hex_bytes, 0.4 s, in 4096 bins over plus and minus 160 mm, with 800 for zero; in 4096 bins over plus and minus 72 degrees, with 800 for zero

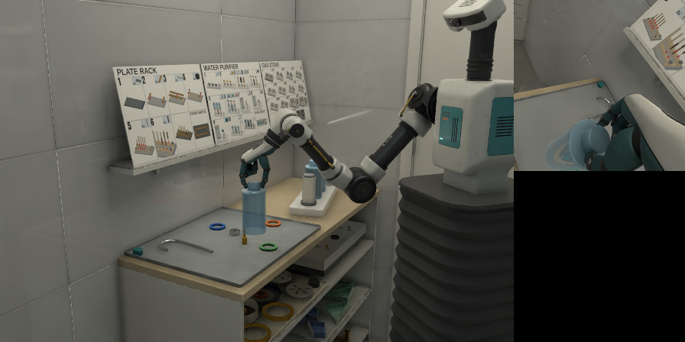R -9 405 1493, 0 100 0, -100 0 -4, 21, tips 15 22 124, 16 71 125, 6 45 63, -10 41 57, -22 42 51. Base. Camera 654, 0 24 97, 100 0 0

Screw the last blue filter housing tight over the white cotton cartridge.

72F9364648057FC665F04800800800800800800800800800800800800800800800800800800
